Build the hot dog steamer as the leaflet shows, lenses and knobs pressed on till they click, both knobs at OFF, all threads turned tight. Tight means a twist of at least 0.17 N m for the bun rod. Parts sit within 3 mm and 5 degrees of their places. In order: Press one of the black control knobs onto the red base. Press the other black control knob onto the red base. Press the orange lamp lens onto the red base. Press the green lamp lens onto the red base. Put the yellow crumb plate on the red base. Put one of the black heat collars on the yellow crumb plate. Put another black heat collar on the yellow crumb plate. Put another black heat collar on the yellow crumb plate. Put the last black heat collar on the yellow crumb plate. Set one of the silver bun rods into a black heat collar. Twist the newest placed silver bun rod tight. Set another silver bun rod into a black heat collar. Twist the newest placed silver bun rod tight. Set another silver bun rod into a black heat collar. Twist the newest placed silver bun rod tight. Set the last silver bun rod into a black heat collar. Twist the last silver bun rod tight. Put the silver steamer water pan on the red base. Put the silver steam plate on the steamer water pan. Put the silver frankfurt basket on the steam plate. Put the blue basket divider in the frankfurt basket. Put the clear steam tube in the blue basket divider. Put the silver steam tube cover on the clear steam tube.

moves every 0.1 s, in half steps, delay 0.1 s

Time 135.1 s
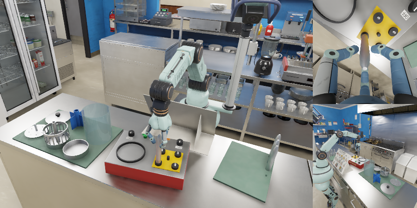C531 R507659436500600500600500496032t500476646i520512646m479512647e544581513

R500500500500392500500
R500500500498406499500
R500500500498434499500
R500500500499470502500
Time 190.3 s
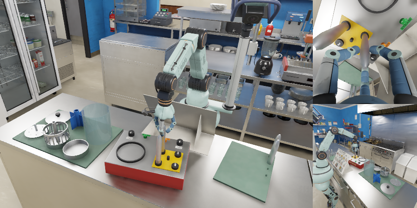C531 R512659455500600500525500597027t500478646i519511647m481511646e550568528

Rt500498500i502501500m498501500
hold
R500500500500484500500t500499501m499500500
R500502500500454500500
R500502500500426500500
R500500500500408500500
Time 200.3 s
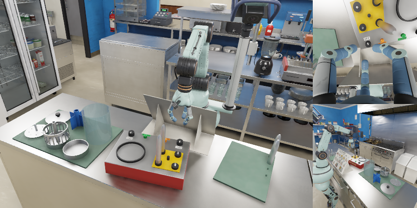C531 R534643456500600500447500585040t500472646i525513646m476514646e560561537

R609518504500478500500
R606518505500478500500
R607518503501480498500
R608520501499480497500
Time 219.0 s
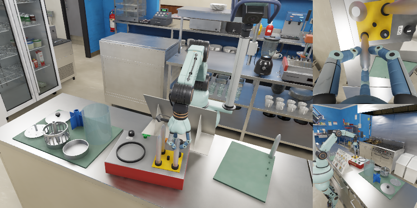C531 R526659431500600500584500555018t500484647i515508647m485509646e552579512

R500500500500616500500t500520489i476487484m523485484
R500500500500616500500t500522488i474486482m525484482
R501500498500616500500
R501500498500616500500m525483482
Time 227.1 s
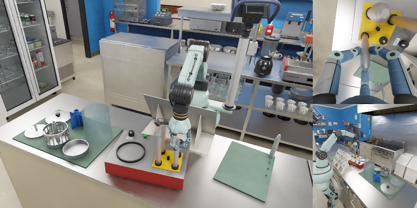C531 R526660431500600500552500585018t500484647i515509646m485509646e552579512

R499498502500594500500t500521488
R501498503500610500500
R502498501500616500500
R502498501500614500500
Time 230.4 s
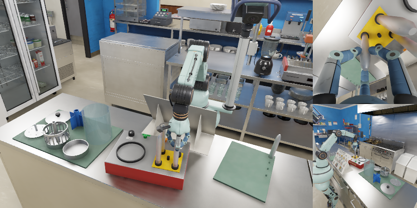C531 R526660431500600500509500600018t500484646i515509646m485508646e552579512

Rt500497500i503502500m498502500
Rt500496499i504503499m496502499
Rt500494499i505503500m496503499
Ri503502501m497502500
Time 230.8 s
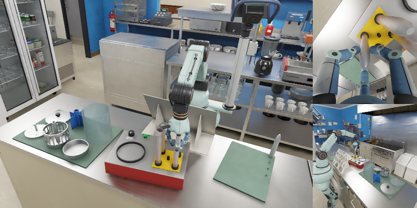C531 R526660431500600500509500600026t500479646i519511646m482510646e552579512

Rt500498501
hold
hold
R500500500500496500500
R500502500500470500500t500500499
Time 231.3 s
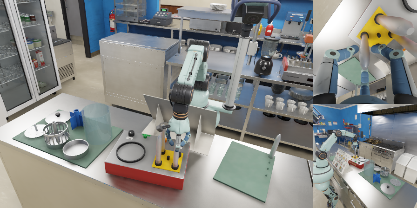C531 R526660431500600500508500600032t500476647i521512647m480512646e552579512

R500502500500438500500
R500502500500416500500
R500500500500400500500
R500500500500396500500
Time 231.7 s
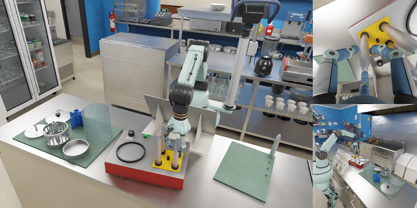C531 R526660431500600500460500592032t500476646i521512647m480512646e552579512

R500498500498394499500
R500500500498392499500
R500500500500392500500
R500500500500392500500
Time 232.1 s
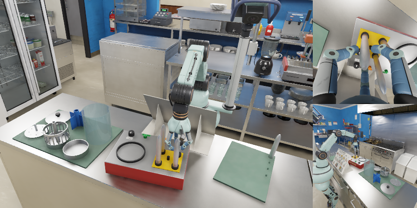C531 R526660431500600500407500536032t500476646i521512647m480512646e552578512

R500500500500394500500
R500500500500394500500
R500500500500394500500
R500500500500396500500
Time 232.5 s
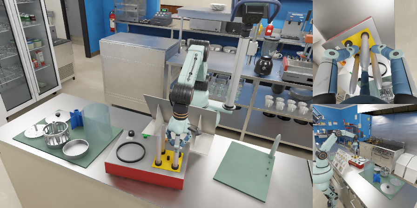C531 R526660431500600500409500458032t500476646i521512647m480512646e552579512

R500500500500394500500
R500500500500394500500
R500500500500394500500
R500500500500392500500
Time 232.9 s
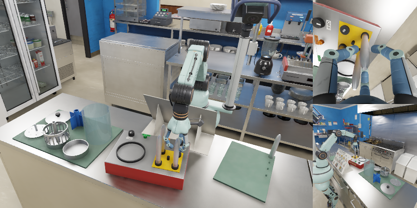C531 R526660431500600500466500406032t500476646i521512647m480512646e552579512

R500500500500396500500
R500500500500404500500
R500500500500424500500
R500500500500458500500
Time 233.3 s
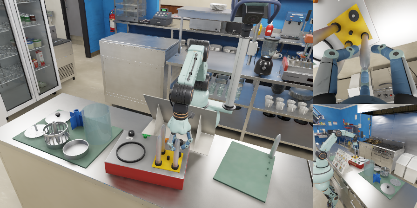C531 R526660431500600500537500407032t500476646i521512647m480512646e552578512

R500500500500484500500
hold
hold
Rt500504500i495497499m504498500
hold
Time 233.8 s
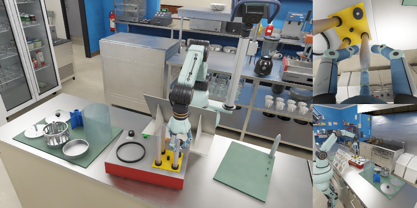C531 R526660431500600500549500413032t500476646i521512647m480512646e552579512

Rt500504500i496497500m504498500
Rt500504500i496498500m504498500
Rt500504500i496498500m504498500
Rt500499500i499499500m501500500
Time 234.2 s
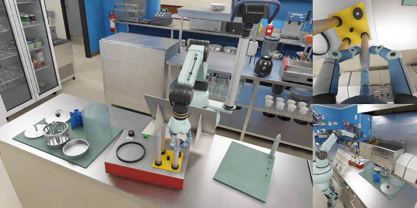C531 R526660431500600500549500413021t500481647i516509647m484509647e552578512

Rt500511495i485491492m515492492
Rt500522487i472484480m528484480
R500500500500506500500t500529481i464480469m535480470
R500500500500528500500i465480470
R500498500500556500500t500525484i468481473m531482474
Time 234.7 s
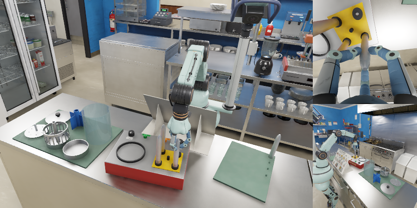C531 R526660431500600500545500411017t500484645i515508646m486508646e552579512

R500498500500578500500t500519489i474485481m525485482
R500498500500590500500t500519490i474485482m524486483
R500498500500596500500t500521489i472485480m526485481
R500498500500596500500t500524486i469483476m529483477
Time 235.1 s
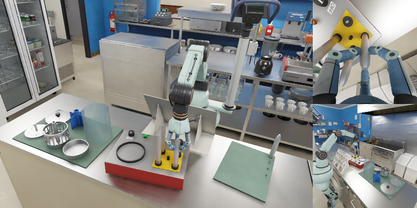C531 R526660431500600500487500401017t500483645i515508646m486508646e552579512

R500498500500596500500t500526483i466481472m532481473
R500498500500598500500t500528482i465481470m533481471
R500498500500598500500m533481472
R500498500500598500500t500527483
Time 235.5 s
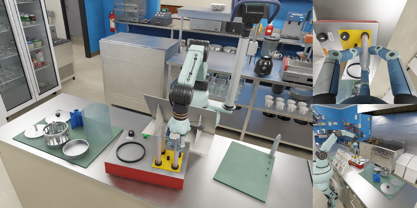C531 R526660431500600500425500434017t500483645i514508646m486508645e552579512

R500498500500598500500
R500498500500596500500
R500498500500584500500
R500498500500574500500t500525485i468482474m531482475
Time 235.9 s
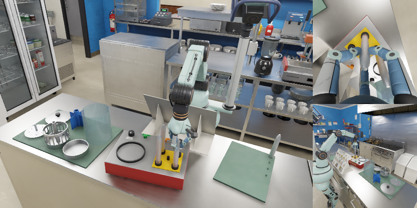C531 R526660431500600500400500500017t500483645i514508646m486508645e552578512

R500498500500564500500t500520489i474485481m525486482
R498498499500556500500t500519490i474486482m524486483
R498498499500548500500t500521489i471486480m525483481
R498498499500544500500t500523486i468485476m528481477
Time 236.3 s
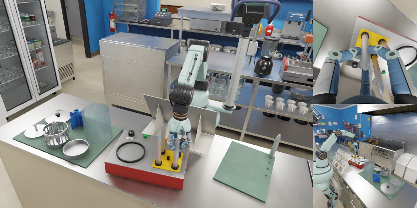C531 R526660431500600500410500544017t500483645i516506646m487510645e552579512

R498500499500536500500t500526484i465484472m530479474
R498498499500530500500t500528482i463484470m531478472
R499498497500524500500
R499498497500520500500t500527483
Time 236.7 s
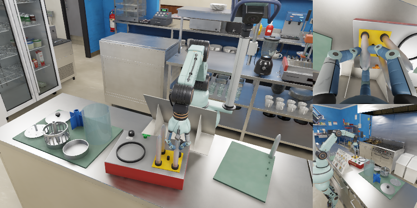C531 R526660431500600500424500565017t500483645i516506646m488510645e552579512

R498498499500512500500
Ri462486470m529476472
hold
hold
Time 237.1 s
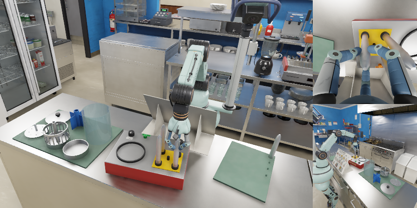C531 R526660431500600500429500570017t500484645i517505646m489510645e552579512

R498498499500508500500i461487470m528475472
R498498499500516500500
R498498499500518500500
R498498499500518500500t501527483i460488470m528474472
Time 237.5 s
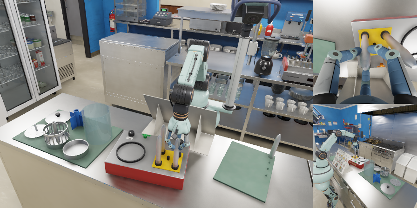C531 R526660431500600500434500575017t500484645i517505646m488510645e552579512

R498498499500516500500
R498498499500516500500
R498498499500514500500t501527483i460489469m527473472
R497498498500512500500
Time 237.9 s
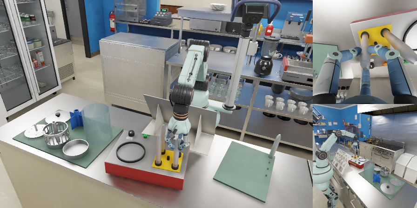C531 R526660431500600500443500582017t500484645i517505646m489510645e552579512

R497498498500510500500
R498498499500508500500t501527483i459490469m527472472
hold
hold
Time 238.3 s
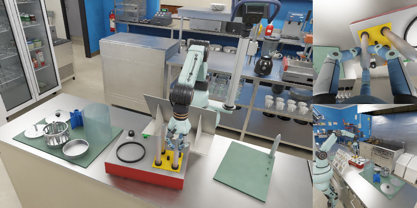C531 R526660431500600500448500585017t500484645i517505646m488510645e552579512

Rt501521488i466489476m524478479
Rt500507497i488497495m508492495
R498496499t500499500i501501500m499500500
Rt500497500i502502500m497501500
Rt500495500i503503500m496501500
Rt500490500i507507500m490503500
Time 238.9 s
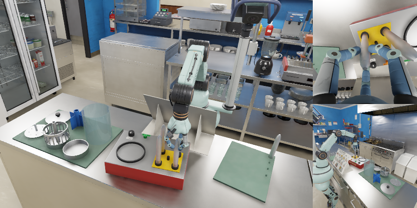C531 R526660431500600500448500585023t500480645i519507646m485513646e552579512

Rt500493501i506506500m490502500
Rt500496501m493501501
Ri501502501
hold
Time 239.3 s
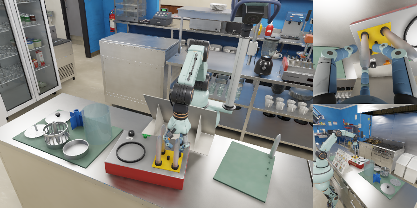C531 R526660431500600500448500586040t500473646i525513647m476514647e552579512

R500498500
R500484500
R500466500
R500446500
R502440501
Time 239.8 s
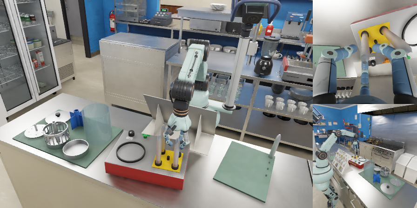C531 R526655431500600500448500586040t500473647i525513647m476514647e552578513

R509446504
R523460509500498500500
R550470515500494500500
R576480523500490500500
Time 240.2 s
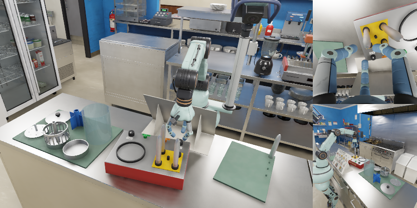C531 R530644432500600500447500585040t500473647i525513647m476514647e554576515

R592494529500490500500
R599504529500490500500
R602512528501488498500
R602516528501488498500
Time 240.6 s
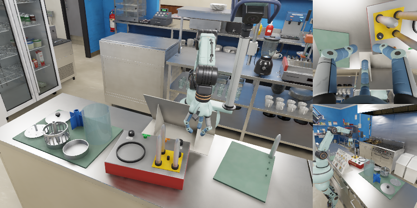C531 R550643438499600500441500580040t500473647i525513647m476514647e562568523

R602518528501488498500
R601518530500488500500
R601520530500488500500
R602520528501488498500
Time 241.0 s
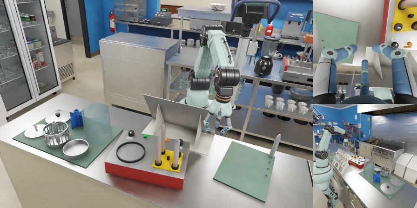C531 R572647445499600500433500575040t500473647i525513647m476514647e570564529

R602520528501488498500
R602520528501488498500
R603520530499488497500
R600520527499488497500
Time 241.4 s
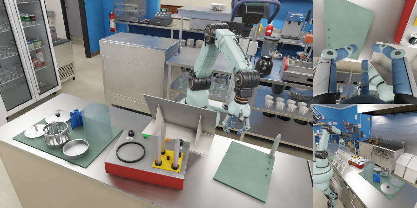C531 R594652451499600500427499568040t500473647i525513647m476514647e577562532

R602522528500488500500
R602522528500488500500
R602520528501488498500
R602520528501488498500
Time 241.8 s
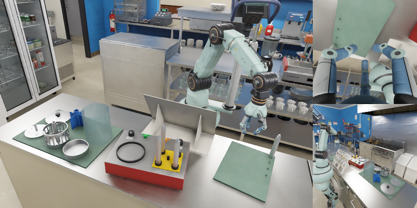C531 R616656457499600500421499561040t500473647i525513647m476514647e584563533

R602520528501488498500
R602522528499488497500
R602520528499488497500
R602520528500488500500
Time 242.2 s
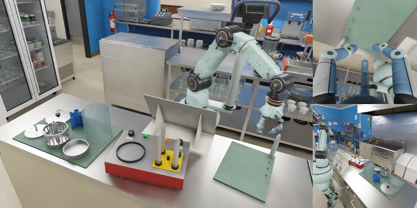C531 R639661464500600500416500554040t500473647i525513647m476514647e592565531

R596520527500488500500
R585518524501490498500
R565514518499492497500
R543510512499494497500
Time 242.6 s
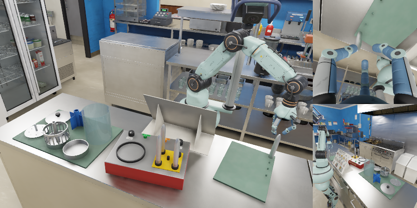C531 R658665470499600500412499547040t500473647i524513647m476514647e603569529

R520504506
hold
R500500500500500500500
hold
R500502500
R500512500
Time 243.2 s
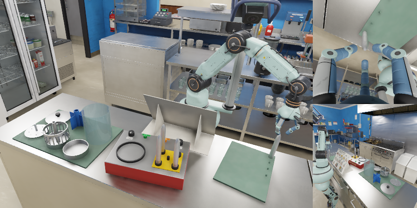C531 R662666471500600500411500545040t500473647i525513647m476514647e606571529

R499526502
R499538502
R499546502
R500546500
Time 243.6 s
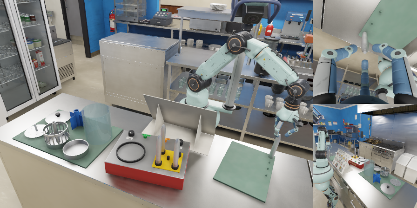C531 R662671471500600500411500545040t500473647i525513647m476514647e607572528

R500544500
R500538500
R500528500
R500514500
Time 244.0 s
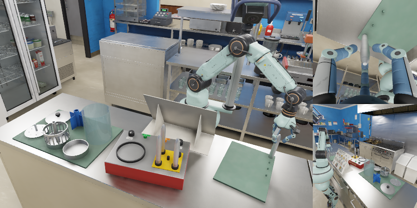C531 R662680471500600500411500545040t500473647i525513647m476514647e609574525

hold
hold
R500500500t500505500i494498500m505497500
hold
Rt500505500i494497500m505497500
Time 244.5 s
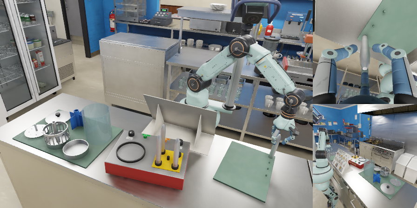C531 R662682471500600500411500545037t500474647i523513647m477514647e610575525

Rt500505500i495497499m505497499
Rt500505500i495497500m505497500
Rt500505500i495497500m505497500
Rt500505500i495497500m501500500
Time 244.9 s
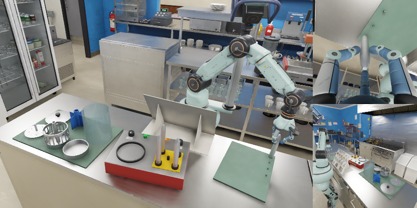C531 R662682471500600500411500545023t500481647i516510647m483510647e610575525

Rt500504498i494496497m506497497
Rt500512494i484491490m516490491
Rt500515492i480488487m521488488
R500498500i482489488m520489488
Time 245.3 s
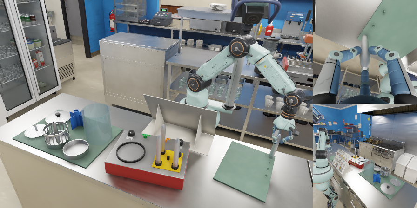C531 R662682471500600500411500545019t500483647i514509647m484509647e610575525

R500480500t500514493m519490489
R500462500500498500500
R494458501500494500500
R486462500500486500500
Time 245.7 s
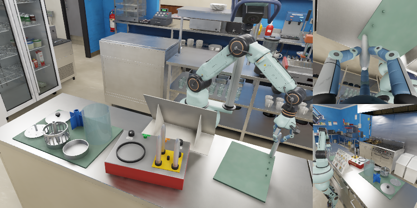C531 R662678471500600500410500544018t500483646i514508646m484509646e609574526

R463468494500464500500t500516492i480488487m521488487
R439476490500440500500t500518490i477487485m524487485
R417478487500418500500t500520488i475485482m526486482
R404478485500404500500t500520489
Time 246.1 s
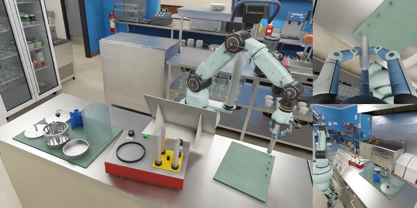C531 R655672470500600500402500519018t500483646i514508646m484509646e603570529

R399478484500398500500t500519489
R398478483502396501500
R399478484501396503500
R399480484499396502500
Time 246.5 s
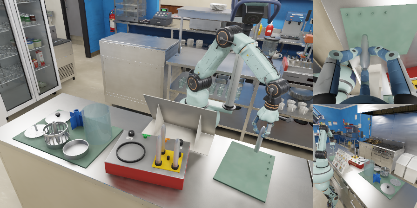C531 R633667467501600500414501449017t500484646i514508646m485509646e592564532

R401480485500398500500
R399478484500398500500
R399480484499396502500
R398480486499396502500
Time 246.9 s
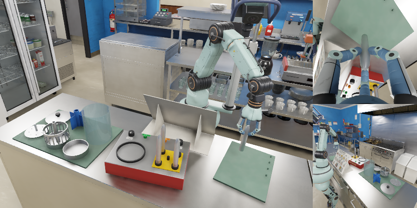C531 R612663463501600500473500404017t500484646i514508646m485509646e582561536

R401480485501398503500
R402480484501398503500
R399480484499396502500
R401478485499398502500
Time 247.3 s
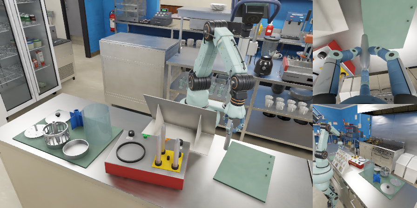C531 R590659460500600500548500412017t500484646i514508646m485509646e575560538

R402478484499398502500
R402480484501398503500
R398480483501396503500
R399480484500396500500
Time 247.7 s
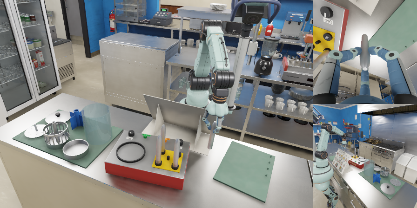C531 R568654456500600500595500469017t500484646i514508646m485509646e569560538

R401480485500396500500
R399480484499396502500
R406482484499404502500
R414484487499410502500
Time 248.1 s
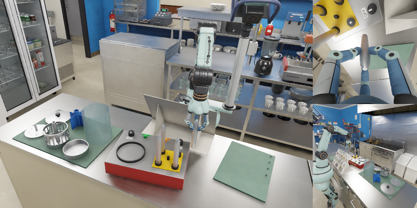C531 R546650453501600500590499544017t500484646i514508646m485509646e563562535

R432486490499430502500
R454490493499452502500
R481494496499476502500
hold
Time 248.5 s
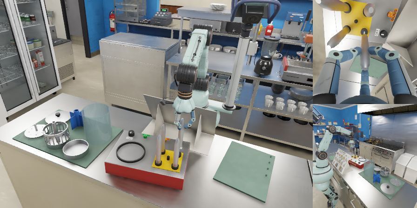C531 R531647451501600500556500583017t500484646i514508646m485509646e558564531

hold
hold
hold
hold
R500514500
